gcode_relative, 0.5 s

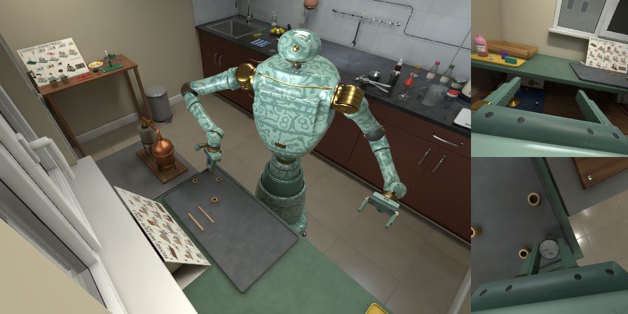R 342 -317 65, 19 -12 -97, -53 -85 0, 34. L 289 498 86, 95 -31 -7, -31 -95 -5, 110. Base. Camera 1118 285 1058, -63 -36 -69, -48 88 -2

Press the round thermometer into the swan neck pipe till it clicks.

T1 G91 G1 X-0.1 Y0.0 Z16.1 A0.0 B0.0 C0.0 S25.8
